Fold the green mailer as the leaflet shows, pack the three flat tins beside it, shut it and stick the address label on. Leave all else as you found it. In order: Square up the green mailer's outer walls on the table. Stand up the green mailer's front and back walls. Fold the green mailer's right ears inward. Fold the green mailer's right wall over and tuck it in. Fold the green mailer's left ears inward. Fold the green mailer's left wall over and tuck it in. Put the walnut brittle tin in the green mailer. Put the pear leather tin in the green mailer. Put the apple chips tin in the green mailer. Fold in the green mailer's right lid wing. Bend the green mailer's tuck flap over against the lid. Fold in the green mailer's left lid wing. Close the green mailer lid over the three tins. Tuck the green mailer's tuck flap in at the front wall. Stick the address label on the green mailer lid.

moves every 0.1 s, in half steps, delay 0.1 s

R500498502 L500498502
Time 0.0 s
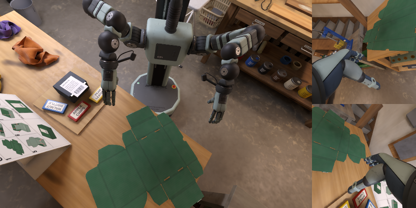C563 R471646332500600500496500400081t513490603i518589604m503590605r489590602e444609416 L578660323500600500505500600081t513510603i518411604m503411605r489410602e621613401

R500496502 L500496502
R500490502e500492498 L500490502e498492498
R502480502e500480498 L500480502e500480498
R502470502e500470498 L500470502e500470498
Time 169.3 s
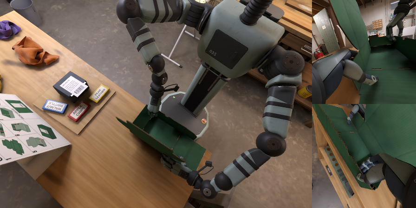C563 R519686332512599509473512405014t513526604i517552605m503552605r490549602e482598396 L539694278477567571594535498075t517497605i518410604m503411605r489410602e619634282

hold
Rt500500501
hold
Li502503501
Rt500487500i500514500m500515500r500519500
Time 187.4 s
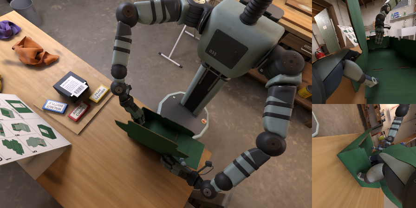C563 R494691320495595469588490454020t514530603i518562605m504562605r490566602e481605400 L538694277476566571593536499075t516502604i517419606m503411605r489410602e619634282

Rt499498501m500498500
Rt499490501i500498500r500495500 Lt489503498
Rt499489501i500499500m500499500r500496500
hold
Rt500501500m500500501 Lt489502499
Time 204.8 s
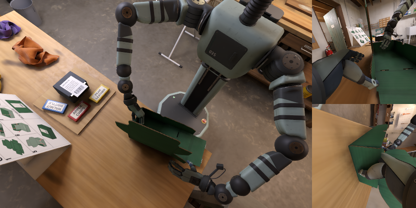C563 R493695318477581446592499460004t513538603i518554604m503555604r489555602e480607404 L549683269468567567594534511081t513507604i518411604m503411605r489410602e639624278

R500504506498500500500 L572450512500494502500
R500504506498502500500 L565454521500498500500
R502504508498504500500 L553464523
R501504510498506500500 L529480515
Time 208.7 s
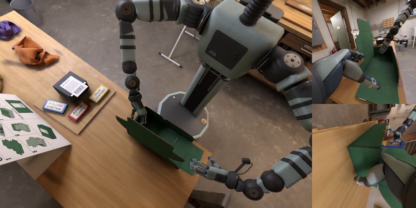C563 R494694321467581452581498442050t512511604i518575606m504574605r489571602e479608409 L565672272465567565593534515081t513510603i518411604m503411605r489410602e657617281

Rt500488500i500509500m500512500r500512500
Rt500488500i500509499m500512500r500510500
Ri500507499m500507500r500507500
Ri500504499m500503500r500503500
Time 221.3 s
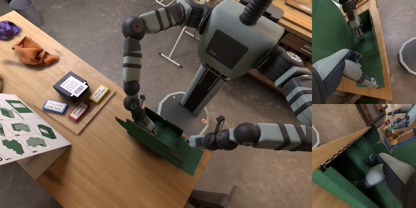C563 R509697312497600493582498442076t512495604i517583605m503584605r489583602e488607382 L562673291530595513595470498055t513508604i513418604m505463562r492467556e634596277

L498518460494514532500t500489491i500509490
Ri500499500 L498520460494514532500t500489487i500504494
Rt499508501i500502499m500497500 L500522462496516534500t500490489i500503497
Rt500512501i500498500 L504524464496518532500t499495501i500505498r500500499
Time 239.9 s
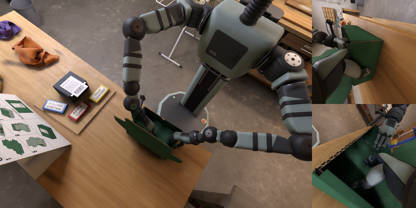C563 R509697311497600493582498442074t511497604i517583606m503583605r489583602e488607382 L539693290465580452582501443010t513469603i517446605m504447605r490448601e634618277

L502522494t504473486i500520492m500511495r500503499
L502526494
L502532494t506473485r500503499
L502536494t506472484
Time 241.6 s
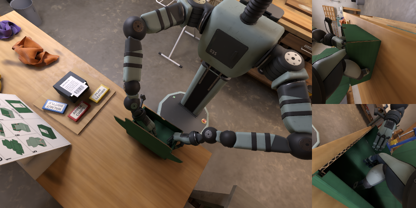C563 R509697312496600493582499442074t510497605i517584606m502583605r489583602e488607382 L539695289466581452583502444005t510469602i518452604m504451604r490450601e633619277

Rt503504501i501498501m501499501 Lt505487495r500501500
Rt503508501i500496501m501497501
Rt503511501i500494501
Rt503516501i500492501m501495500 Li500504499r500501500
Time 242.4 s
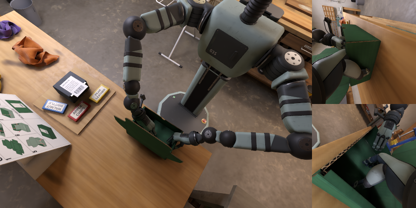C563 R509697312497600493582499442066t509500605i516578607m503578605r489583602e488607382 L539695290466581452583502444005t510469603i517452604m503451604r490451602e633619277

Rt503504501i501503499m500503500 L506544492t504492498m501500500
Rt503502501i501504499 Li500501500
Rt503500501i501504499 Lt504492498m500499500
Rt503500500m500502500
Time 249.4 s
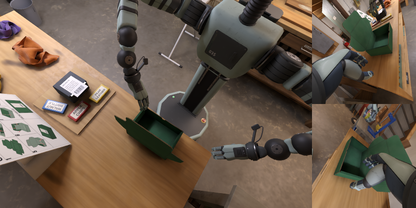C563 R499658332500600500556500417068t513499604i518580606m503579605r489580602e478583417 L581661281483597514597514518026t513480604i517441605m504441605r489441602e678605297

L494496510500500498500 B502451548
B503443555
B503440559
B504441558
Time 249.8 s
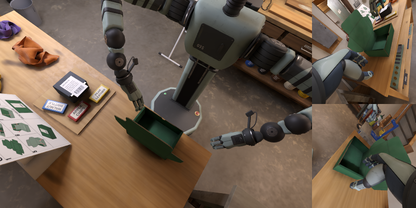C563 R492658331500600499566499425068t513499604i518580606m503579605r489580602e464583413 L580660292482598512594514531026t513480604i517441605m504441605r490441602e676605315

B503446553
B503455545
B501467534
B501481520
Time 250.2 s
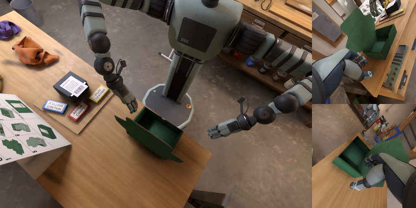C563 R484658328501600500577499436068t513499604i518580606m503579605r489580602e442583402 L578660303481598509588513546026t513480604i517441605m504441605r490441602e668605345

hold
hold
hold
hold
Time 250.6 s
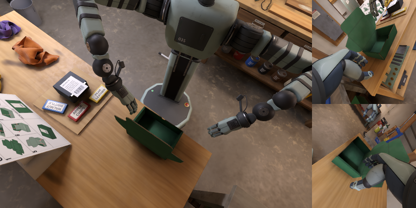C563 R486658327500600500578500437068t513499604i518580606m503579605r489580602e441583401 L580661303480598509587514547026t513480604i517441605m504441605r490441602e668605347

hold
hold
L498498502
hold
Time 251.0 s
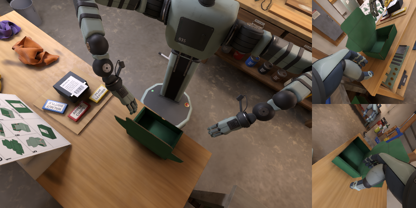C563 R485658327500600500578500437068t513499604i518580606m503579605r489580602e441583401 L579660303480598509587514547026t513480604i517441605m504441605r490441602e668605347

hold
hold
R466502504500510500500
R430504506500522500500
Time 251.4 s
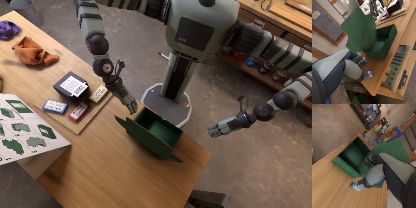C563 R483658327500600500576500435068t513499604i518580606m503579605r489580602e441583402 L579660303480598509587514547026t513480604i517441605m504441605r490441602e668605347

R406506507500530500500
R397508509500532500500
R393510509500534500500
R393510509500536500500
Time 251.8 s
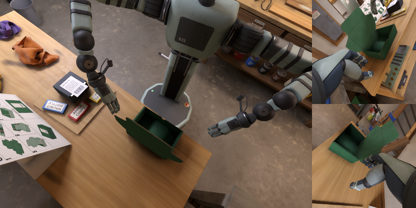C563 R464660328500600500562500421068t513499604i518580606m503579605r489580602e438585409 L579660303480598509587514547026t513480604i517441605m504441605r490441602e668605347

R396508507500534500500
R394508507500534502500e491520520
R394508507500534502500
R393508509500534500500
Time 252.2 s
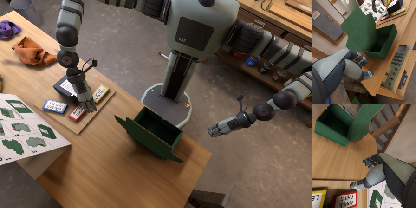C563 R439662329500600500537500407068t513499604i518580606m503579605r489580602e435590416 L579660303480598509587514547026t513480604i517441605m504441605r490441602e668605347

R396508507500534500500
R398508507500534502500
R396508507500536502500
R396506507498534500500
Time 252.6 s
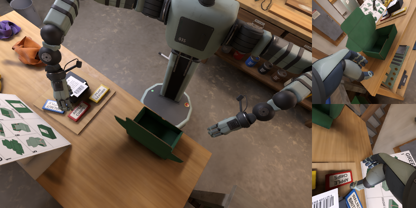C563 R419664330500600500516500401068t513499604i518580606m503579605r489580602e435591416 L579660303480598509587514547026t513480604i517441605m504441605r490441602e668605347

R396506507498534500500
R396510507500534502500
R400518505500534502500
R410528505500530502500
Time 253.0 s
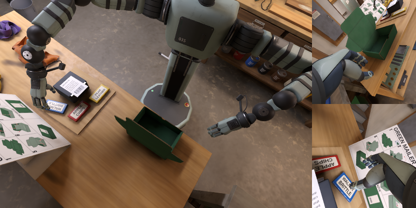C563 R397666331501600500491500400068t513499604i518580606m503579605r489580602e435594411 L579660303480598509587514547026t513480604i517441605m504441605r490441602e668605347

R442546505500520502500
R476556503
R496538502
hold
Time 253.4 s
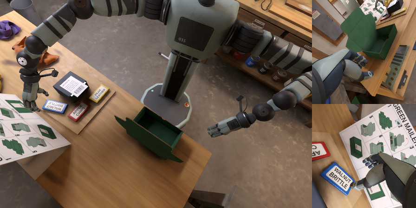C563 R386677332500600500479500402068t513499604i518580606m503579605r489580602e436602403 L579660303480598509587513547026t513480604i517441605m504441605r490441602e668605347

hold
hold
hold
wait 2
R504498500
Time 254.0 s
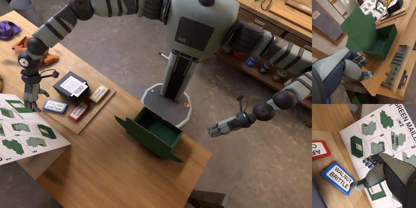C563 R386677331500600500479500402068t513499604i518580606m503579605r489580602e436603403 L579660303480598509587514547026t513480604i517441605m504441605r490441602e668605347

hold
hold
hold
R507516510
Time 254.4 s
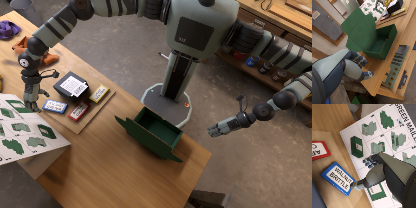C563 R386677331500600500479500402068t513499604i518580606m503579605r489580602e436603403 L579660303480598509587514547026t513480604i517441605m504441605r490441602e668605347

R513536519500498500500
R513546523500496500500
R513546523
R511544519500498500500
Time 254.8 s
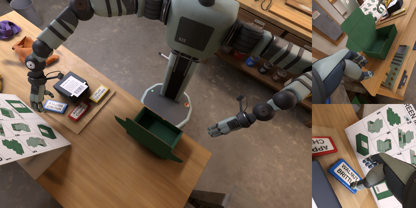C563 R388684335500600500481500402068t513499604i518580606m503579605r489580602e435605405 L579660303480598509587514547026t513480604i517441605m504441605r490441602e668605347

R509540512500498500500
R506538508
R504534504
R504518502
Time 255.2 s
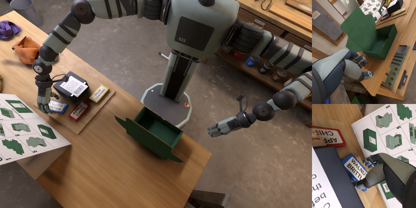C563 R389694337500600500481500402068t513499604i518580606m503579605r489580602e435611406 L579660303480598509587514547026t513480604i517441605m504441605r490441602e668605347

R504504502
hold
hold
Rt500502500m500498500r500499500
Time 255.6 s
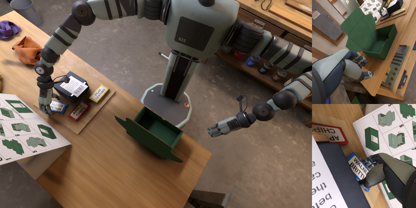C563 R390695337500600500482500402068t513499604i518580606m503579605r489580602e435612406 L579660303480598509587514547026t513480604i517441605m504441605r490441602e668605347

Rt500505500i500496500m500495500r500495500
Rt500505500m500495500
Rt500505500m500495500r500495500
Rt500505500i500496500m500495500r500495500
Rt500505500m500495500r500495500
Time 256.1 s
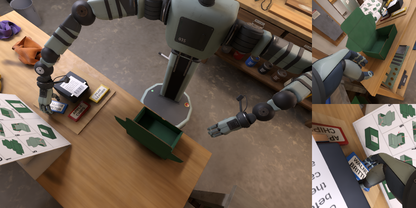C563 R390695337500600500482500402058t513504604i517576606m503574605r490575602e435612406 L579660303480598509587514547026t513480604i517441605m504441605r490441602e668605347

Rt500505500i500496500m500495500r500495500
Rt499500500i500496500m500501500r500495500
Ri500496500m500501500r500501500
Ri500501500r500501500
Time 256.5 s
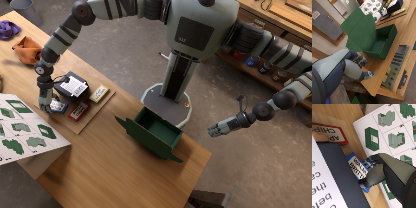C563 R390695337500600500482500402054t513506604i517572606m503572605r489571602e435612406 L579660303480598509587514547026t513480604i517441605m504441605r490441602e668605347

Rt500512500i500496500m500496500r500499500
Rt502524497i500490499m500493499r500497500
Rt502531494i500484498m500490498r500496500
Ri500484498r500495499
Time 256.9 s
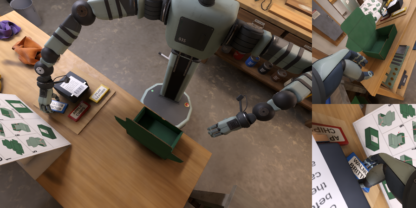C563 R390695337500600500482500402052t513507605i517572606m503572605r489571602e435612406 L579660303480598509587514547026t513480604i517441605m504441605r490441602e668605347

Rt501529494i500482498m500489498
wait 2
Rr501495500
R500496502
R500478500
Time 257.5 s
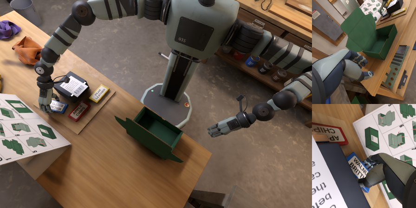C563 R390695337500600500482500402050t513508605i518571605m503571605r490570602e435612406 L579660303480598509587514547026t513480604i517441605m504441605r490441602e668605347

R498458498
R493436488e498478496
R489426481
R489428479
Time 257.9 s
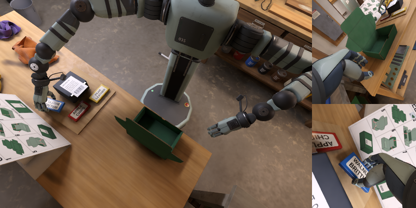C563 R388684334500600500482500402050t513508605i518571605m503571605r490570602e435607406 L579660303480598509587514547026t513480604i517441605m504441605r490441602e668605347

R491444482
R495466488t500530494m501490499
hold
hold
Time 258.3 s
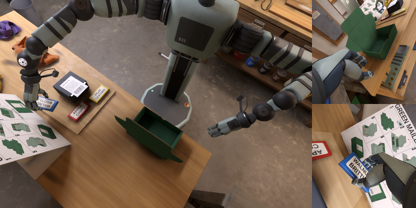C563 R386676331500600500482500402050t513508605i518571605m503571605r490570602e436604403 L579660303480598509587514547026t513480604i517441605m504441605r490441602e668605347

hold
hold
R512466505
R524438505
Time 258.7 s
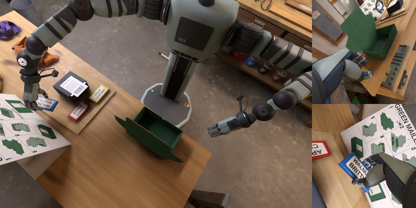C563 R387674331500600500482500402050t513508605i518571605m504571605r490570602e436602404 L579660303480598509587513547026t513480604i517441605m504441605r490441602e668605347

R556444509498502500500
R589470515500506500500
R609484516500506500500
R613492514500506500500
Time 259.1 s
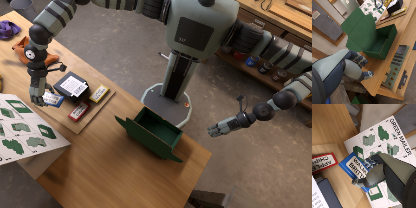C563 R400666333500600500479500402050t513508605i518571605m504571605r490570602e434595414 L579660303480598509587514547026t513480604i517441605m504441605r490441602e668605347

R615496514500506500500
R617496514500506498500e496508532
R616496512500506498500e499504518
R613496514500506500500e502494504
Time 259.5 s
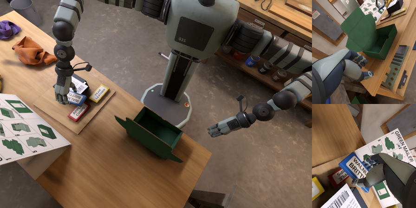C563 R427665336500600499474499404050t513508605i518571605m504571605r490571602e433594426 L579660303480598509587513547026t513480604i517441605m504441605r490441602e668605347

R615496514500506500500e503488490
R615496514500506500500e503484476
R615496514500506498500
R616496512500506498500
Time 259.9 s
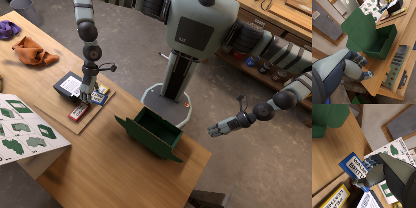C563 R451665339500600499469499405050t513508605i518571605m504571605r490570602e434591422 L579660303480598509587514547026t513480604i517441605m504441605r490441602e668605347

R614496504500506500500
R614498496500508500500
R613500480500510500500
R610504464500512498500t499530493e583458354
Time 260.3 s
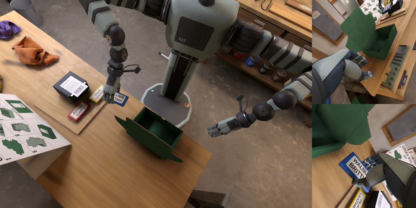C563 R474665338499600499464499407050t513508605i518571605m504571605r490570602e443580400 L579660303480598509587513547026t513480604i517441605m504441605r490441602e668605347

R603506449500514498500e599474361
R595506439500514498500e608490377
R591508435500514500500
R590508432498514500500
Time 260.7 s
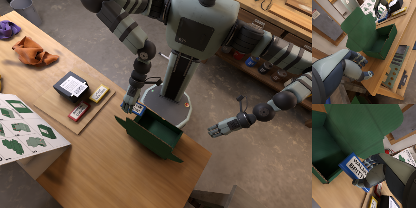C563 R493666327500600500456500410050t512508604i518571605m504571605r490571602e459576379 L579660303480598509587514547026t513480604i517441605m504441605r490441602e668605347

R589510434498514500500
R585514434498512500500e611510442
R569536445498510500500e597528451
R548560462498508500500t502530494i499484498m500490498e572548460
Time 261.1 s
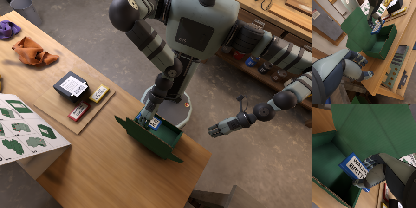C563 R511670312499600500448499415050t511508604i518570605m504571605r490571602e482578363 L579660303480598509587514547026t513480604i517441605m504441605r490441602e668605347

R525580481e542564468
R506586494e519568477
R496578502e505564484
R498564504e503558488
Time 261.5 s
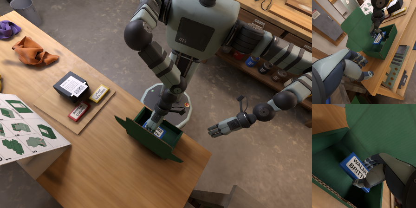C563 R516687308499600500445499416050t512508604i517571605m503571605r490571602e493590356 L579660303480598509587514547026t513480604i517441605m504441605r490441602e668605347

R500546504
R500532504
R500516502
hold
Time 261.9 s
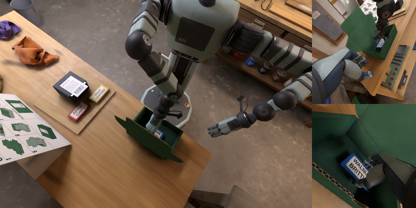C563 R516696308500600499445499416050t512508604i517571605m503571605r490571602e494599354 L579660303480598509587514547026t513480604i517441605m504441605r490441602e668605347

hold
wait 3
R496498504
hold
hold
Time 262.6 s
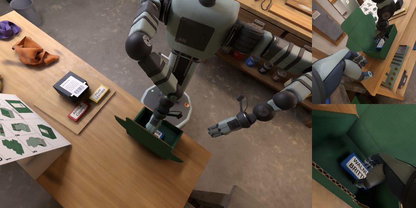C563 R516696308499600499445499416050t512508604i517571605m503571605r490571602e493599354 L579660303480598509587514547026t513480604i517441605m504441605r490441602e668605347

hold
Rt501517498i500491499m500494499r500497500
Rt500502500i500499500m500499500r500499500
Rt500499500i500501500m500501500r500501500
hold
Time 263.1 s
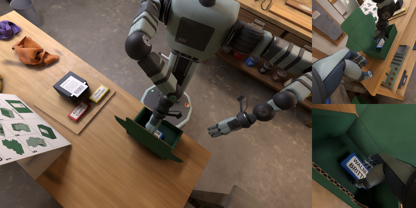C563 R516696308500600499445499416052t512507604i517571605m503571605r490571602e493599354 L579660303480598509587514547026t513480604i517441605m504441605r490441602e668605347

Rt499500500i500501500m500501500r500502500
Ri500501500m500501500r500502500
Rt500497500i500505500m500505500r500505500
Rt501493500i500507500m500507500r500507500
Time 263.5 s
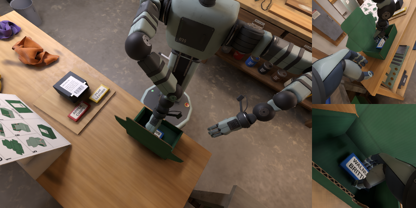C563 R516696308500600499445499416055t512505604i517573605m503572605r490572602e493599354 L579660303480598509587514547026t513480604i517441605m504441605r490441602e668605347

Rt501494500r500505500
Rt501498500i500502500m500502500r500502500
Rt500501500i500499500
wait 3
R500466504t500498500i500502500m500502500r500502500
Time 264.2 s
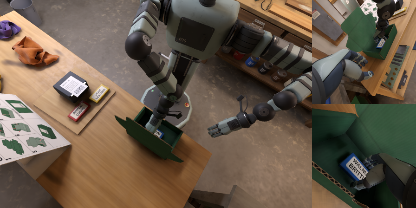C563 R516696308500600499445499416065t513500604i517578605m503578605r490578602e493599354 L579660303480598509587514547026t513480604i517441605m504441605r490441602e668605347

R500430504
R498404502
R496398506
R481408515500490502500
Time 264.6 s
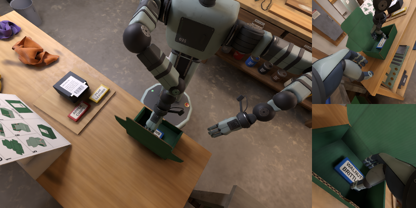C563 R515681309500600499445499416069t512498604i517580605m503580605r490580602e491586357 L579660303480598509587514547026t513480604i517441605m504441605r490441602e668605347

R465428524500478504500
R452458534500468504500e422464542
R444482537500464506500e414484544
R442496541500464506500
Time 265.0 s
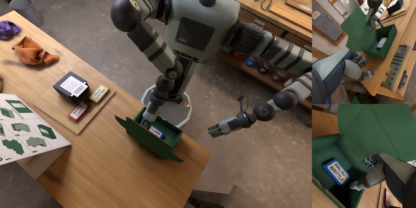C563 R510669313497600498458497410069t512498604i517580605m503580605r490580602e481578363 L579660303480598509587514547026t513480604i517441605m504441605r490441602e668605347

R444498539500464506500
R446498541500462506500
R446496541500462506500
R444498541500464506500
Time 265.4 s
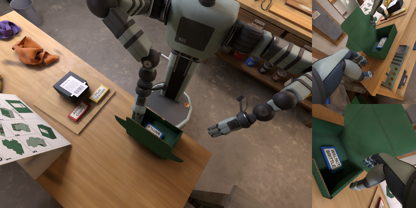C563 R498668321494600497483496401069t512498604i517580605m503580605r490580602e462576375 L579660303480598509587514547026t513480604i517441605m504441605r490441602e668605347

R442498541500464506500e415528594
R442498541500462506500
R444498541500462506500
R444500541500462506500
